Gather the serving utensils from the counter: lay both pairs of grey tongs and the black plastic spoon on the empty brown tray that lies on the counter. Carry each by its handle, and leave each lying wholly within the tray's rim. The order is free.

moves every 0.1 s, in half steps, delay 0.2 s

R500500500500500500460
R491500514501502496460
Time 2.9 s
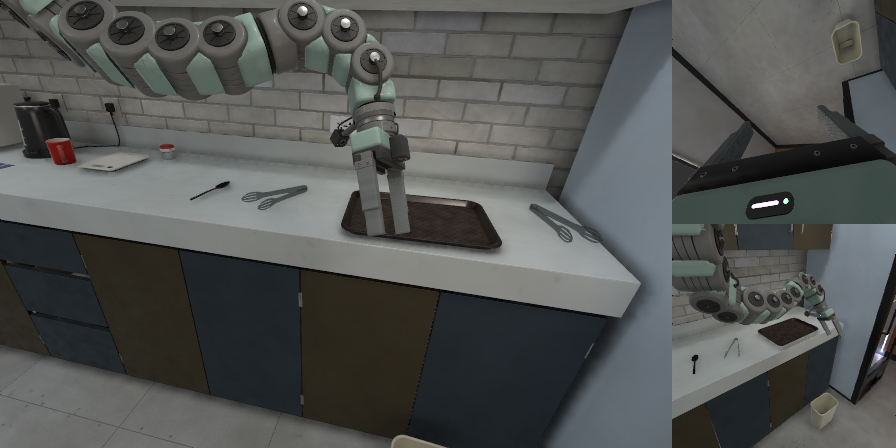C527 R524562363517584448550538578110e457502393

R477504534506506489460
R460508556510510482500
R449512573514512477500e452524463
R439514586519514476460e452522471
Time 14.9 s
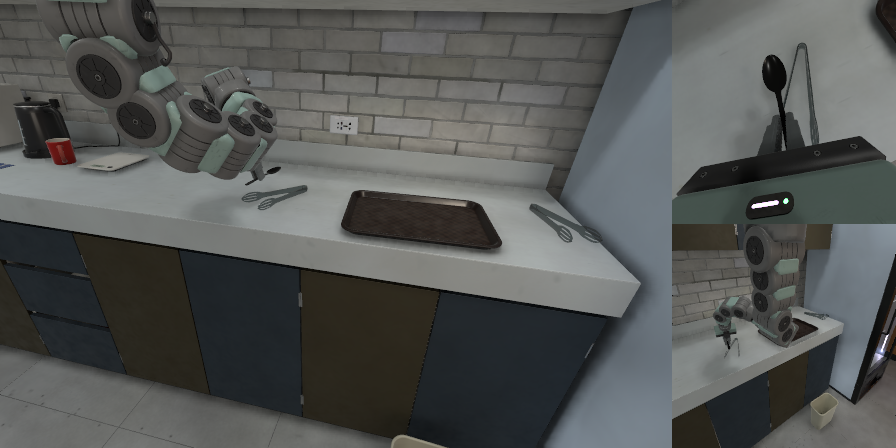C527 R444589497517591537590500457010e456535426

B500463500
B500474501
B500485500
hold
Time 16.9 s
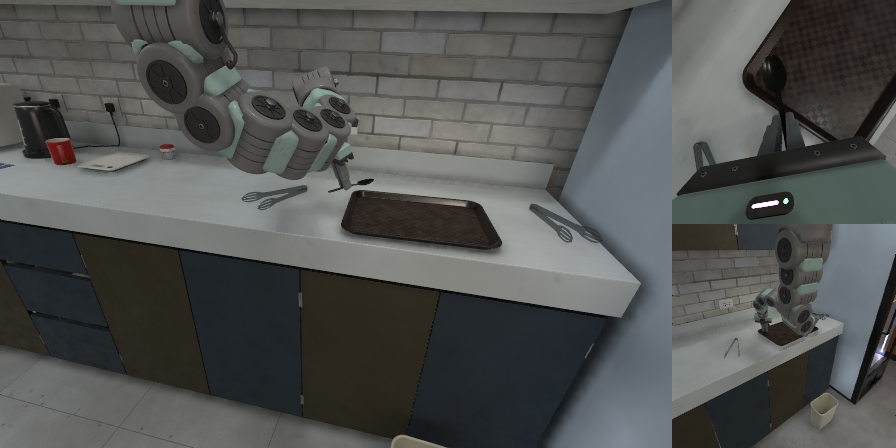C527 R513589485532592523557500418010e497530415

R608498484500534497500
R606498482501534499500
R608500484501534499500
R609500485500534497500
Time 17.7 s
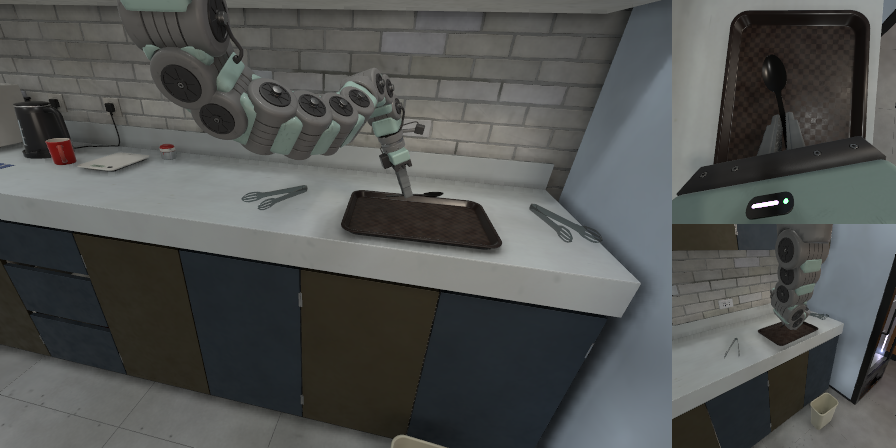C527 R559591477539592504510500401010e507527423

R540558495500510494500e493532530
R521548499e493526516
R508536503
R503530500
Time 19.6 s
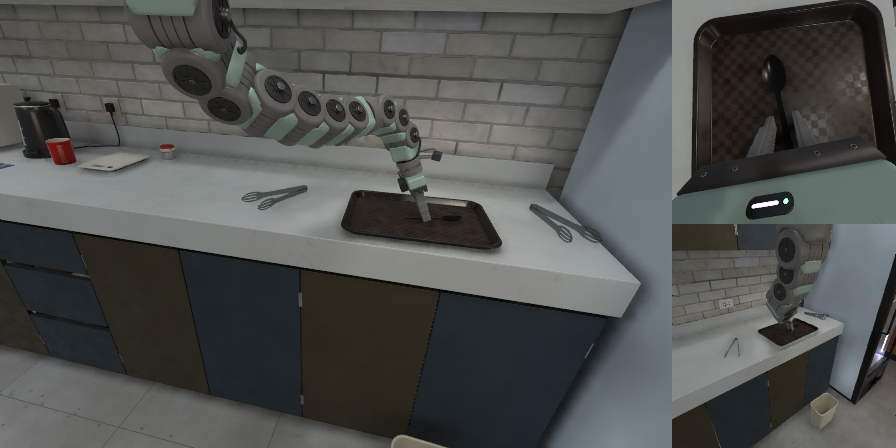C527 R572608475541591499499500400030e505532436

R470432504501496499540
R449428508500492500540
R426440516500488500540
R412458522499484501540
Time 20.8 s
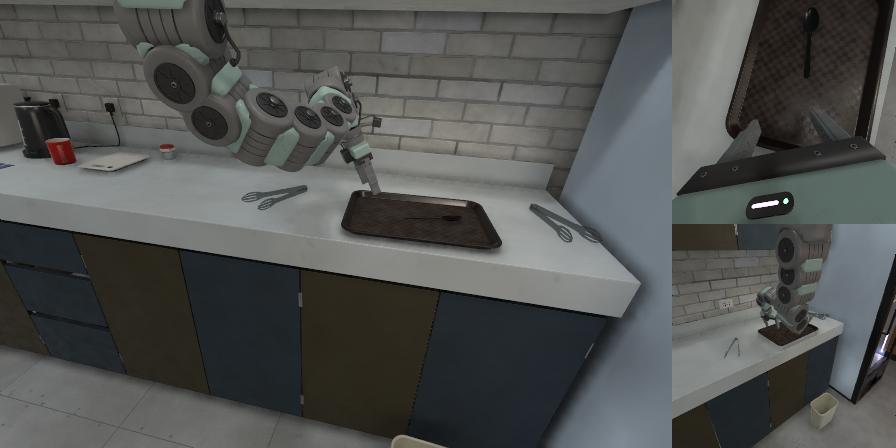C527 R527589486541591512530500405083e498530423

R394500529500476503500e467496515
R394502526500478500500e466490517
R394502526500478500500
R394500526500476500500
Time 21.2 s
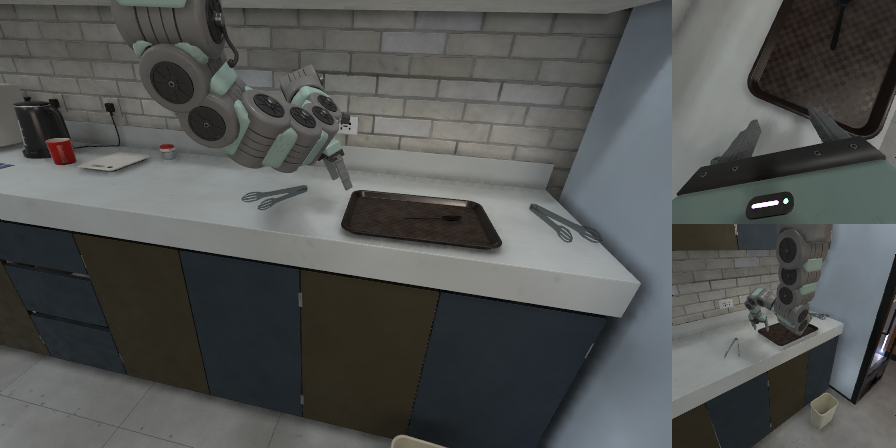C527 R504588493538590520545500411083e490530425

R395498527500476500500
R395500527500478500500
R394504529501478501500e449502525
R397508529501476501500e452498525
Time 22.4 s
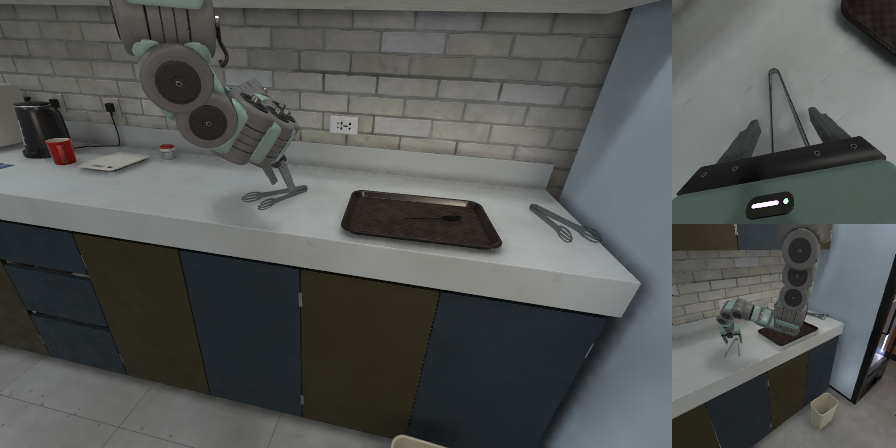C527 R458599508529590531574499433083e464536438

hold
hold
R506512506
R510526510
R508526509
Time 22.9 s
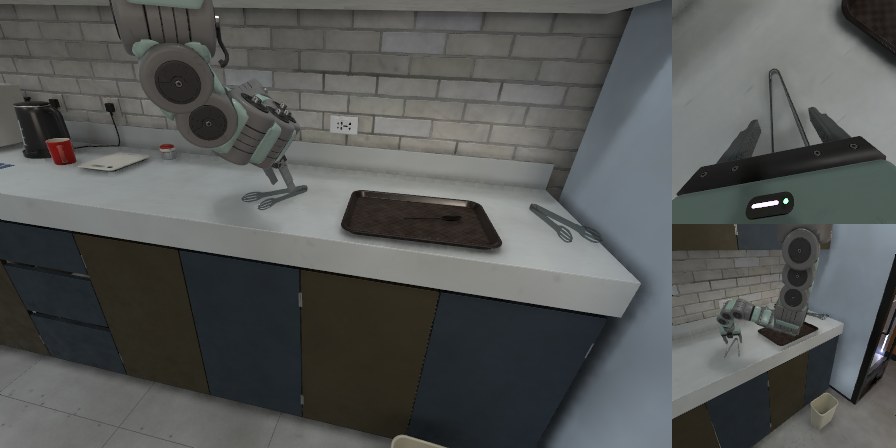C527 R458599509529590532574500433083e464536437

R508522506500502500500
R507518507
R504516507
R504516507
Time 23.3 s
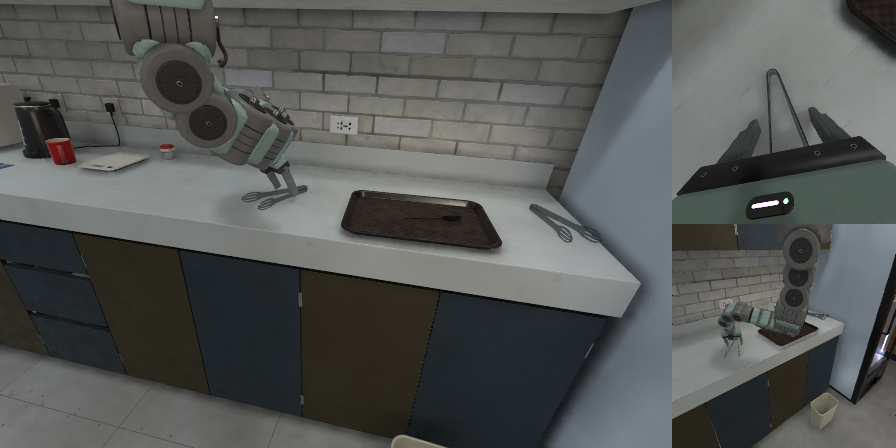C527 R460605510529590532574500432083e463538438

R506516506
R504510501
hold
R500500500
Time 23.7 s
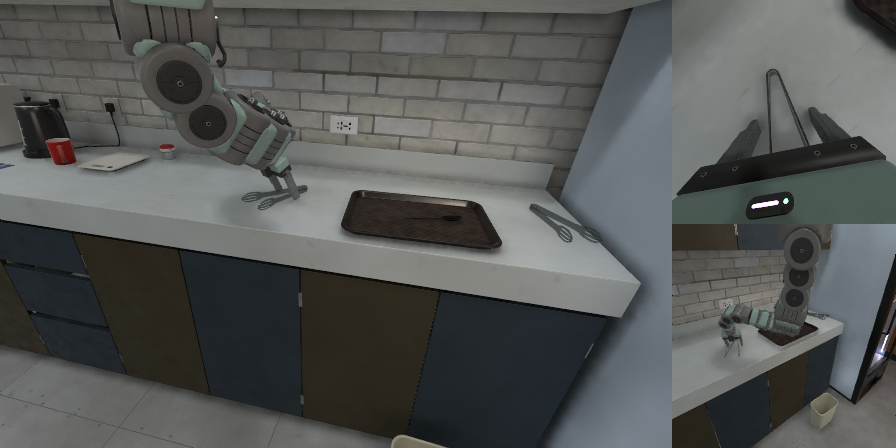C527 R461608512529590532574500432083e462540438

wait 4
R497500500
hold
hold
hold
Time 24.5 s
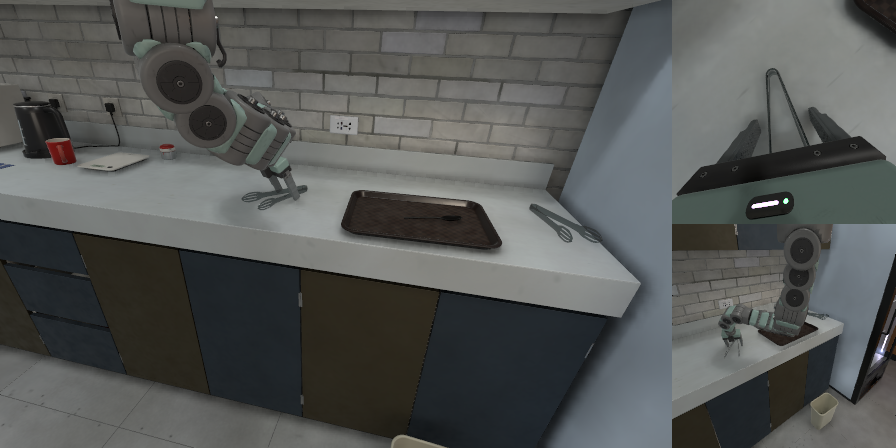C527 R461608512529590532574500433083e462540438

R501500501500502500460
R500500500500502500460
R500500500500500500460
hold
R500500500500500500460
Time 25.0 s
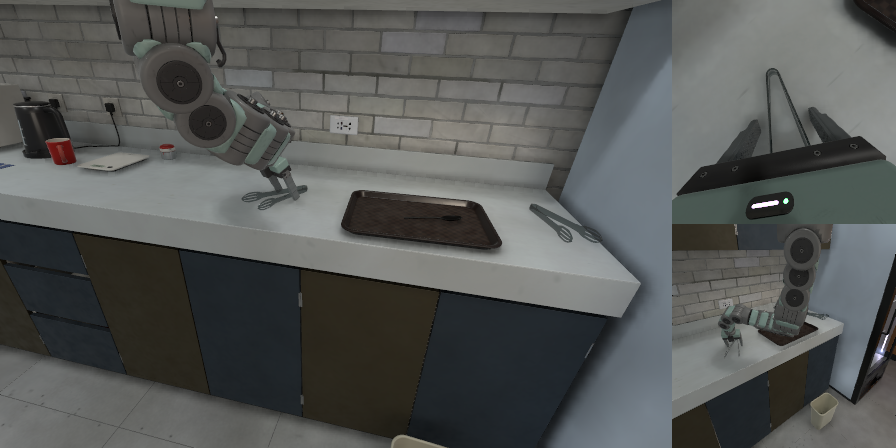C527 R461608512530590532573500432083e462540438

R500498500500500500460
R500498500500500500460
R500500500500500500460
R500500500500500500490
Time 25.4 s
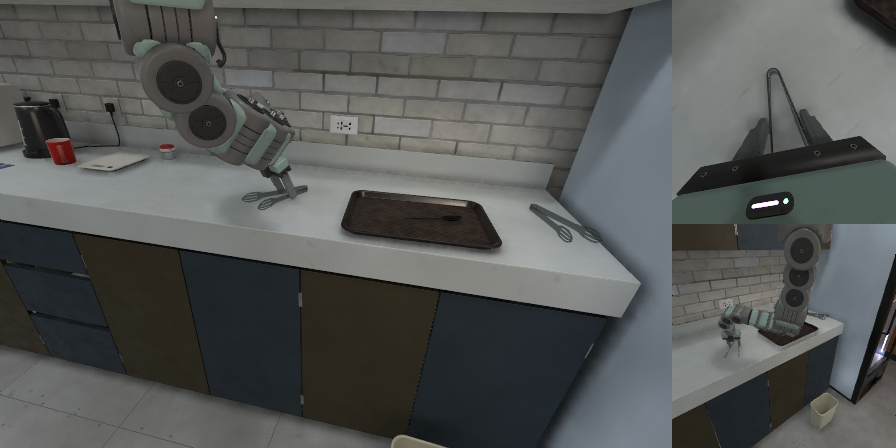C527 R461608512529590532573500432050e462540438

R500500500500500500490
R500500500500500500490
R500500500500500500490
R500500500500500500490
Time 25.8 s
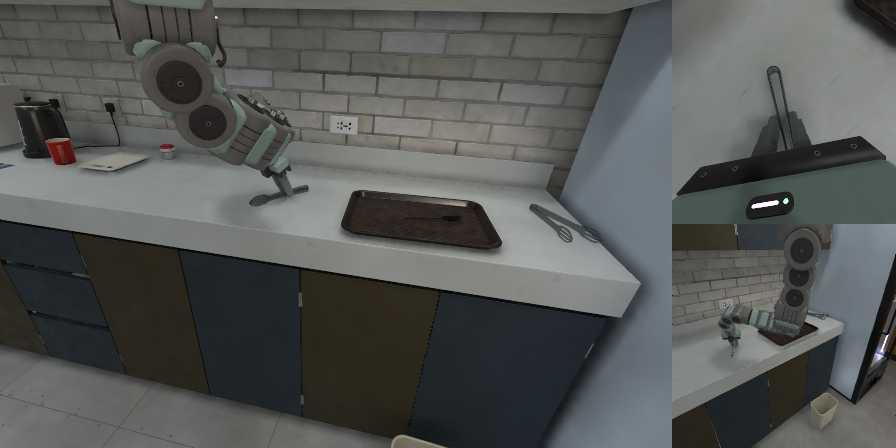C527 R461608512529590532573500432021e462540438

R500500500500500500490
R500498500500500500490
R503478497500500500490
R504454493
R507434490
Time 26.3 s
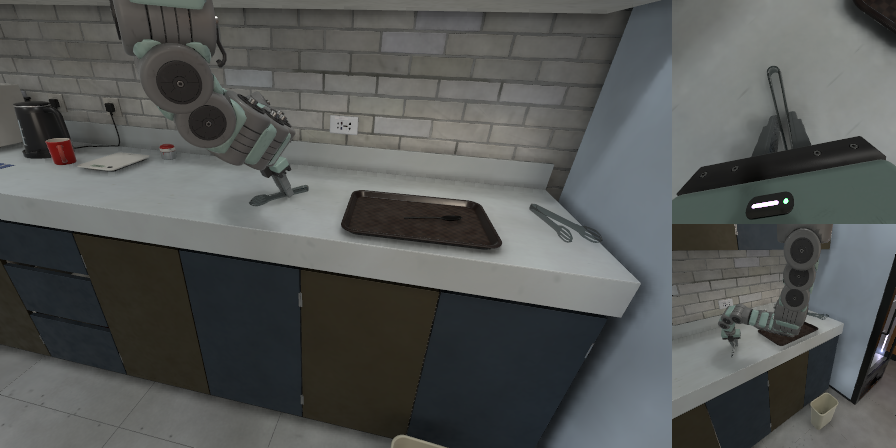C527 R461607512529590532573500432020e462540438

R507424490e525456503
R510432490e523458506
R506448494e514470506
R503474494e507484504
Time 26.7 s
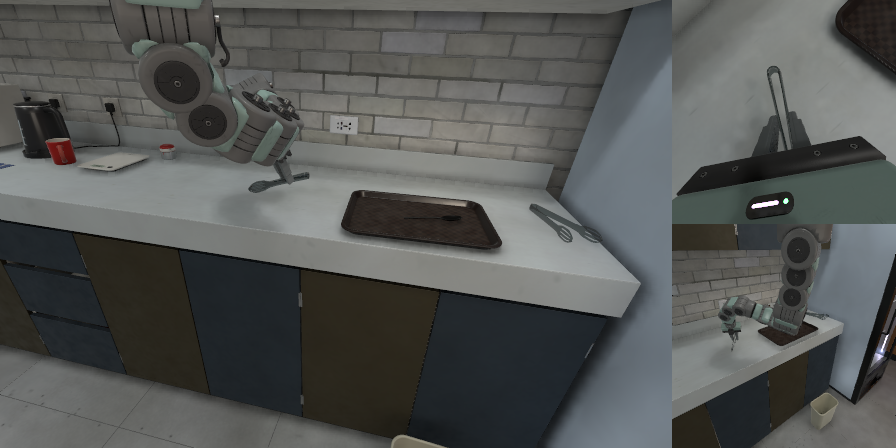C527 R462593510529590533574501432020e467534438

hold
hold
hold
R523500489500506500500
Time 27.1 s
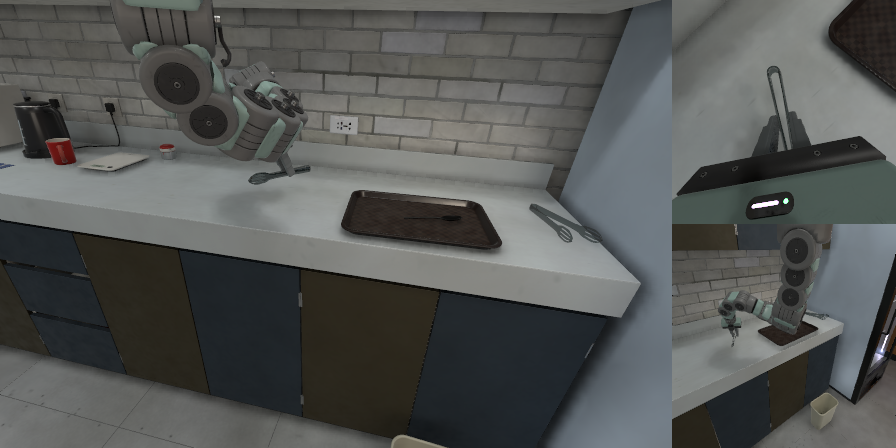C527 R463588509529590532573500432020e469529439

R548500478500514500500
R575500465500522500500
R589502457500526500500
R601504451500528500500
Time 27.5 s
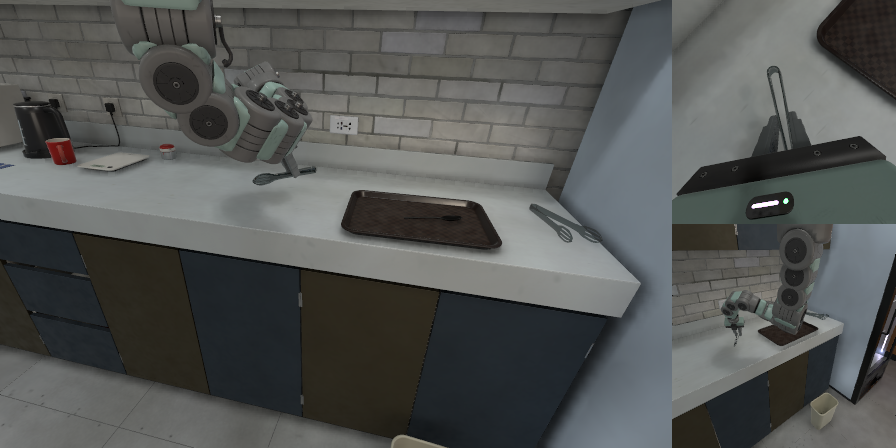C527 R469588506531590530569500427020e471529437

R601502451500530500500e553494465
R599500453500530500500e551490466
R599500453499530501500e548492469
R599500450497530500500e545494469
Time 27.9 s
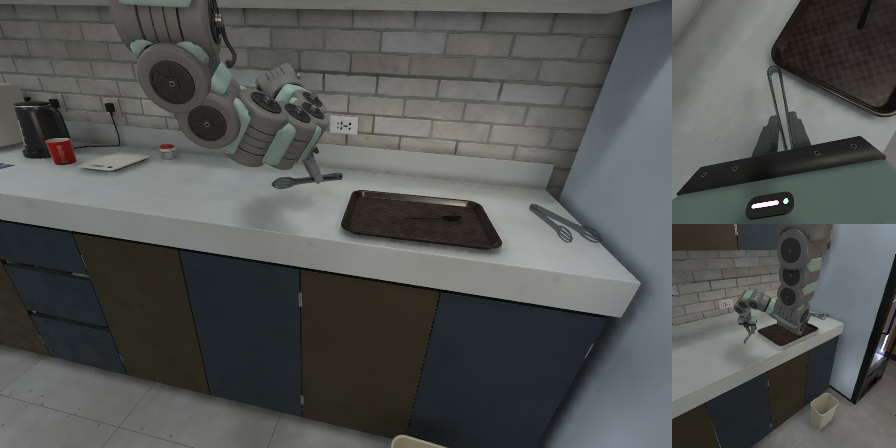C527 R490588495537590523552501415020e482530429

R599498453499530499500e543492469
R599500453501530499500e540498469
R598500454500528500500e533510473
R595500451500528500500
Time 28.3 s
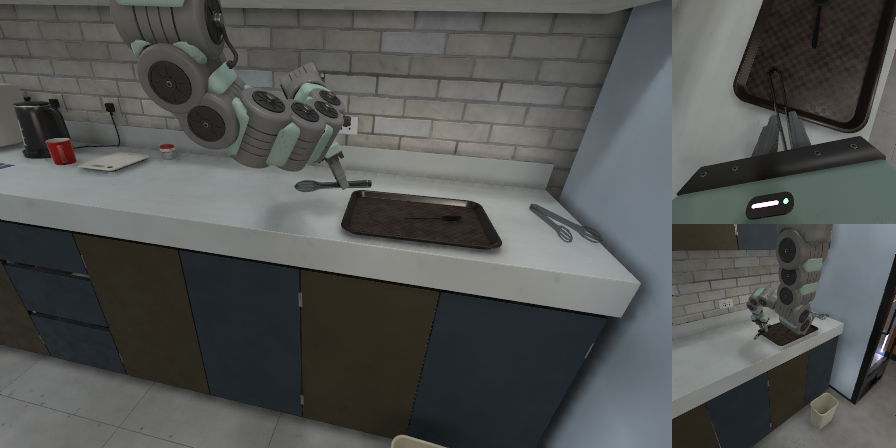C527 R511588484541590514532500405020e492528422

R597498453499530499500
R599502450499530499500
R598502451501530499500
R598500448501528499500
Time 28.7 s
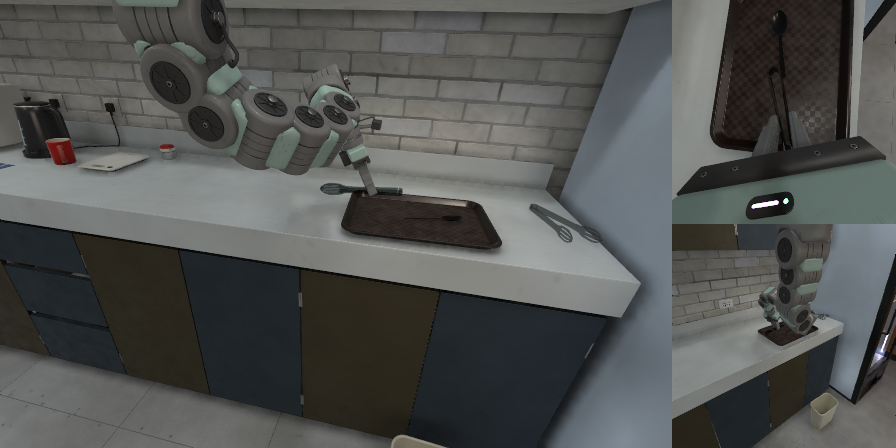C527 R532588474542590505511500401020e499529417

R597502450499528499500e527504493
R597512453499528499500
R589524457500526497500
R578546460500522497500
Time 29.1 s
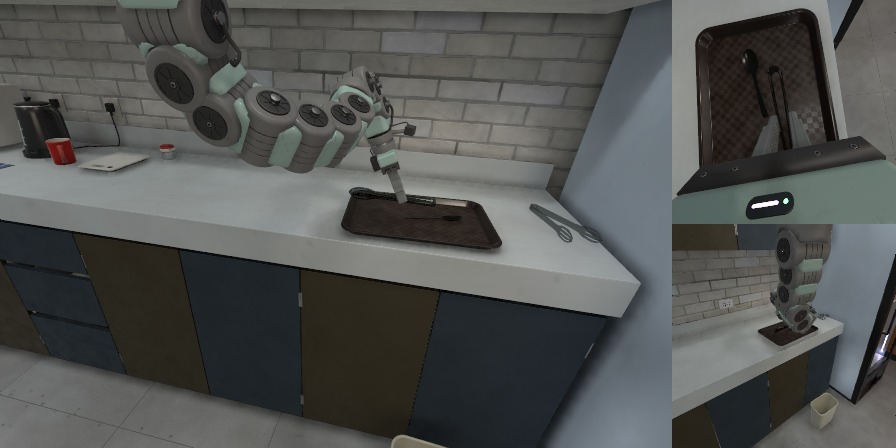C527 R553589462542591495489500401020e506528413

R561562471501516499500
R537560483
R518548493500502497500
R506536500
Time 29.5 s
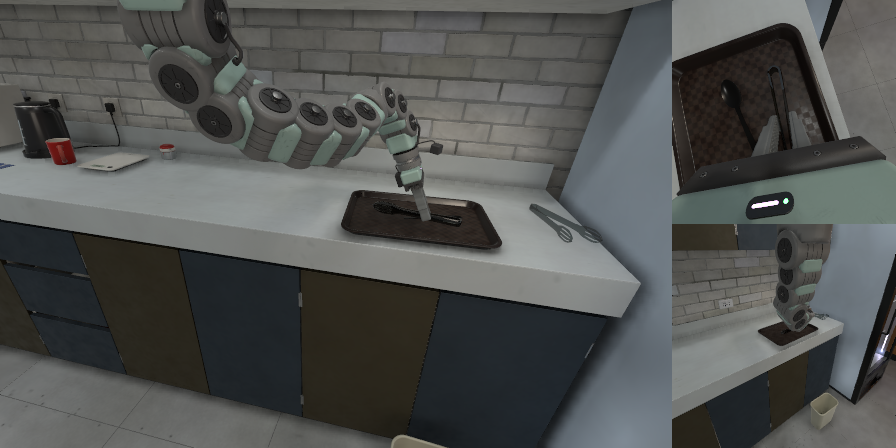C527 R568600455541591489474500403020e509531416

R503528500
hold
R499504501
hold
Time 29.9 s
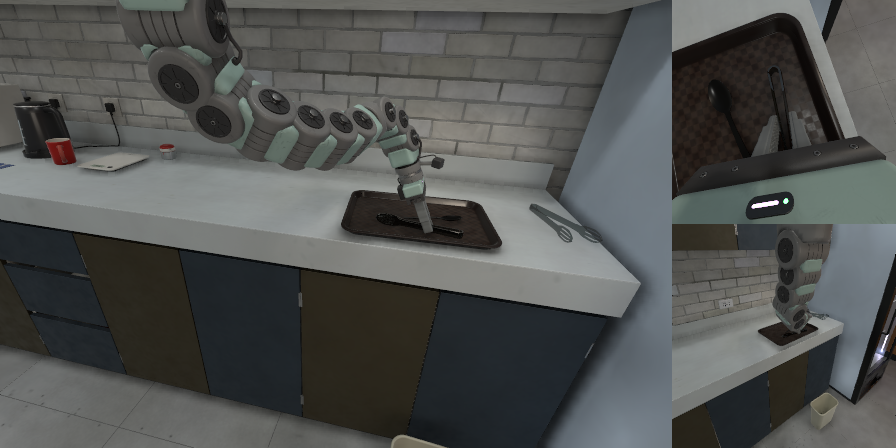C527 R570607454542590488474500404020e508536417

hold
R499502501500500500540
R500502500500500500540
R500502500500500500540
R500502500500500500540
R499502501500500500539
hold
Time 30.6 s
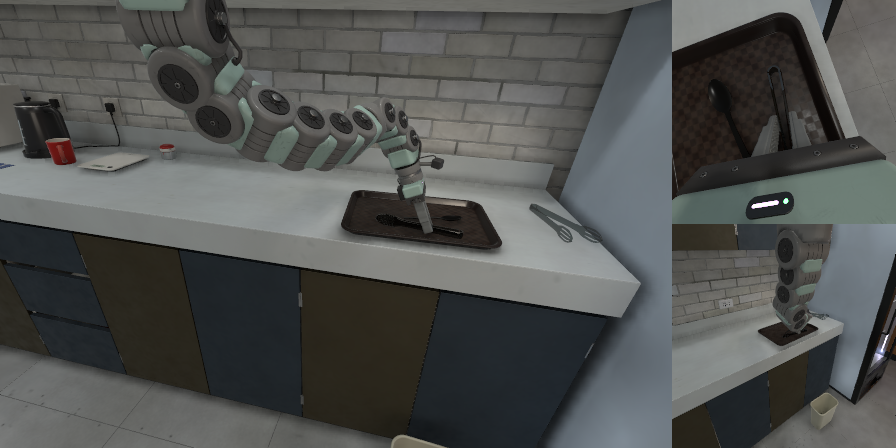C527 R569607454542590489474500403024e508536417

hold
hold
hold
hold
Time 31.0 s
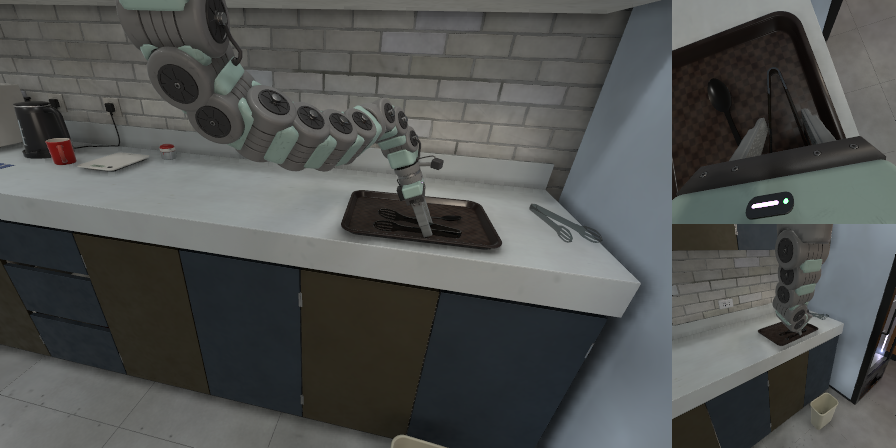C527 R569607454542590489474500403060e508536417

R499488501
R493468501
R489448503
R484434501
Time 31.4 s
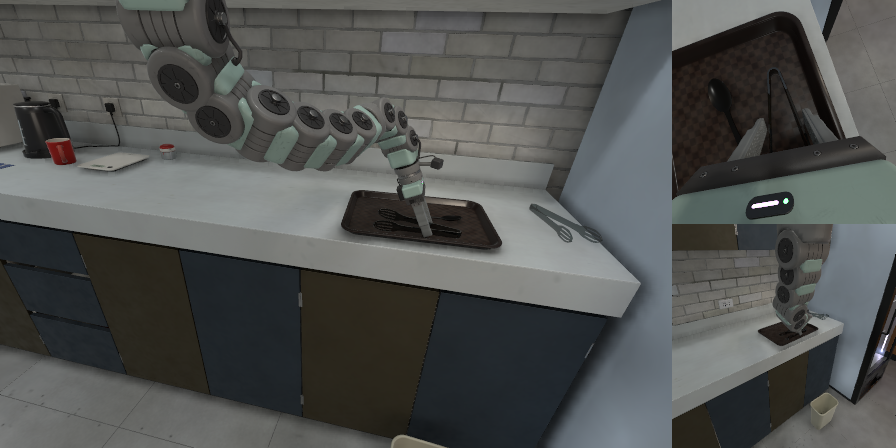C527 R569606454542590489474500403063e508536417

R484430504
R486444500
R492466500
R497486500
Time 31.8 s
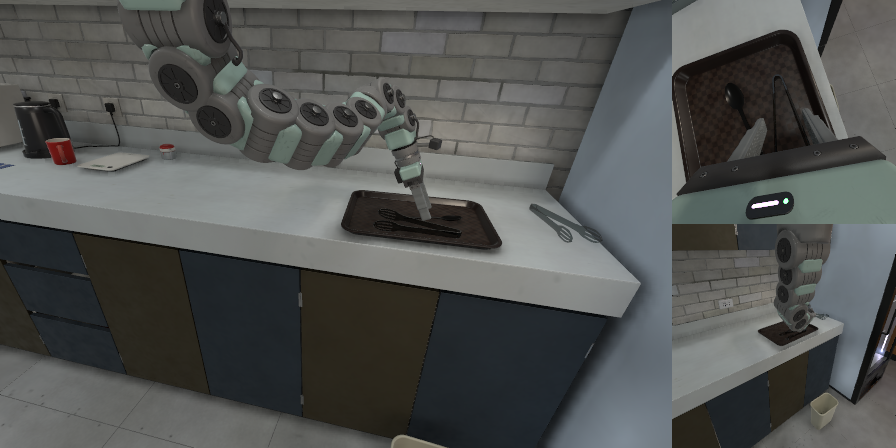C527 R566593455543590489474501403063e510530414

R499496501
hold
hold
B500498500
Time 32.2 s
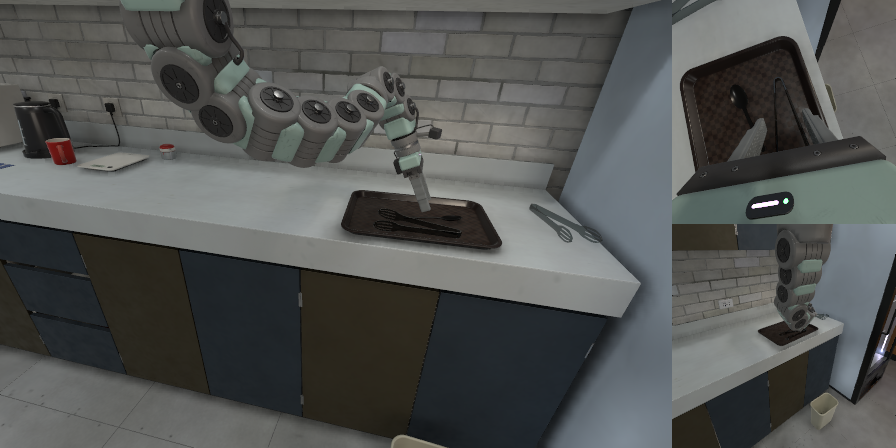C527 R565589455542590489474500403063e511527414

B500491500
B500479500
B500468500
B500459500
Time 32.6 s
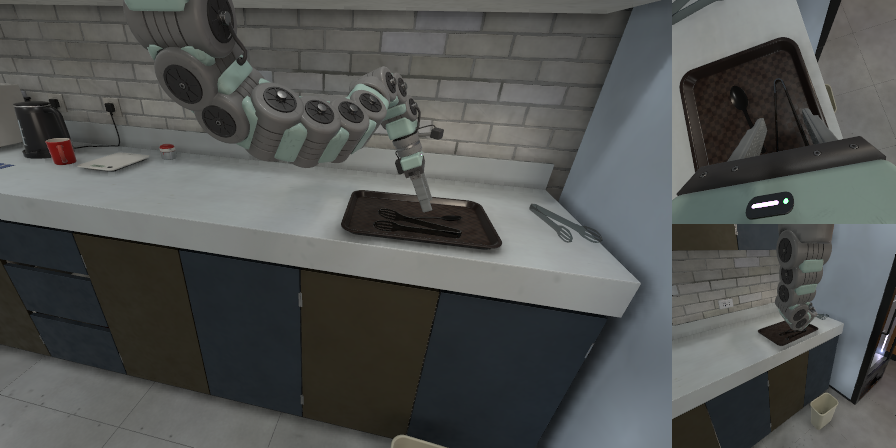C527 R567589455542590489474500403063e512527414

B500451501
B500444501
B500439500
B500436500
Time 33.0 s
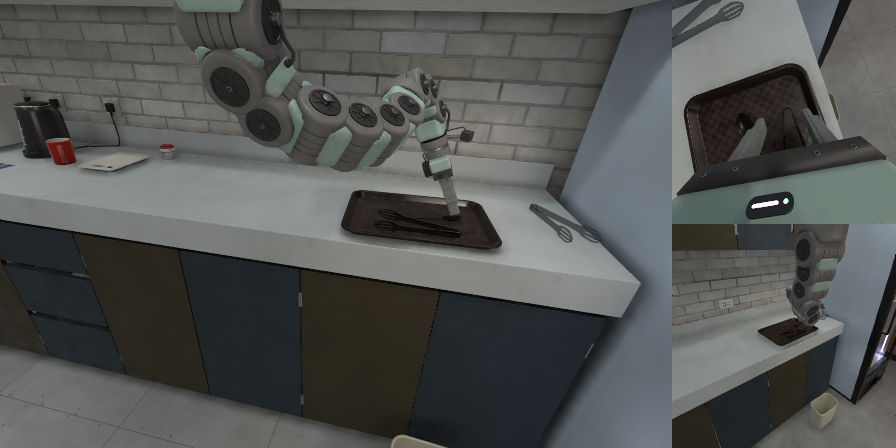C527 R586589451542590489474500403063e529527411

B500435500
B500436500
B500439501
B500444501
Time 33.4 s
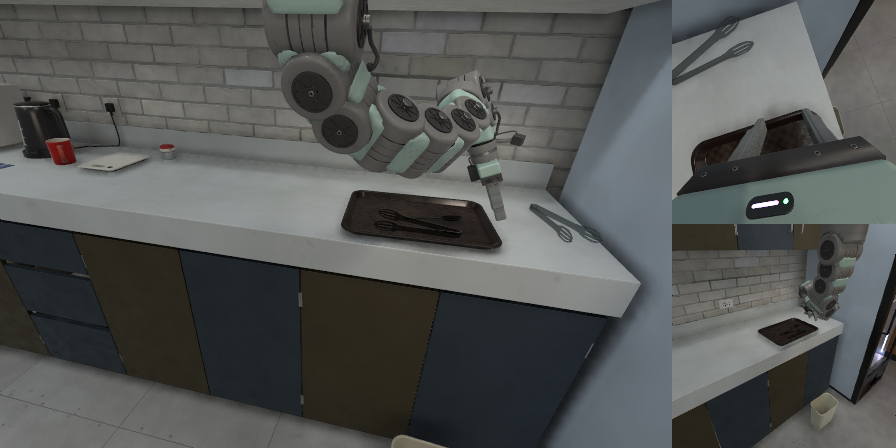C527 R615589445542590489474500403063e557527405

B500450500
B500457500
B500466500
B500476500
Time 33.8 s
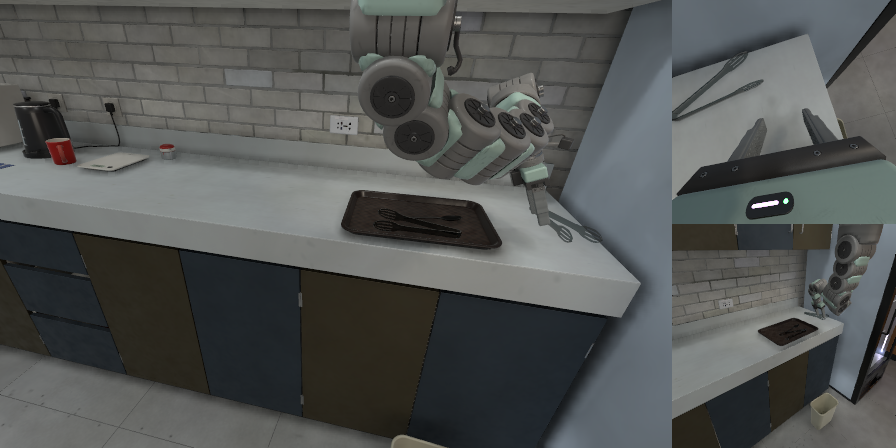C527 R639589440542590489474500403063e582527400

B500486500
hold
hold
hold
